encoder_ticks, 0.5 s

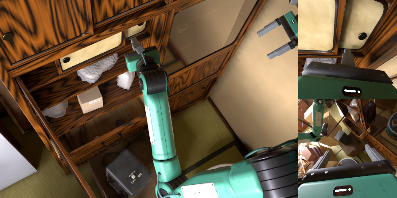R joints 35 -1 -16 115 63 -113 173, 503 10 638, -3 75 -66, 92 -24 -31, 110. L joints 9 28 10 114 -153 53 8, 660 433 575, 95 1 -31, 3 -100 7, 0. Torso joints 824. Camera 35 669 1581, 36 -20 -91, -30 -95 9
2441,2036,1869,3360,2765,759,4014,110,2149,2361,2163,3345,303,2649,2137,0,824

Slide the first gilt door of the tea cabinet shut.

2441,2036,1869,3360,2765,759,4014,110,2164,2365,2158,3322,309,2641,2130,0,824
